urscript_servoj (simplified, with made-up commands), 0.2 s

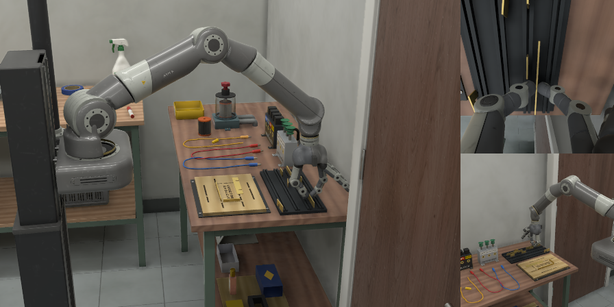R joints -18 61 -14 72 2 54 -11, 741 110 28, 5 0 -100, 100 -5 5, 1, tips 0 -14 176, 30 125 157, 0 10 178, -30 124 157. Torso joints 805. Base. Camera 113 -1625 911, 19 91 -38, 98 -20 1
servoj([-0.3059, 1.0606, -0.2412, 1.2504, 0.0289, 0.9426, -0.1988])
rq_move(254)
set_thumb([0.000, -0.014, 0.176])
set_index([0.030, 0.125, 0.157])
set_middle([0.000, 0.010, 0.178])
set_ring([-0.030, 0.124, 0.157])
set_torso([0.805])
set_base([0.000, 0.000, 0.0000])

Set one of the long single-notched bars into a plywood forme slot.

servoj([-0.3062, 1.0586, -0.2414, 1.2518, 0.0289, 0.9423, -0.1987])
rq_move(255)
set_thumb([0.000, -0.003, 0.172])
set_index([0.030, 0.121, 0.160])
set_middle([0.000, -0.003, 0.172])
set_ring([-0.030, 0.121, 0.160])
set_base([0.000, 0.000, -0.0002])
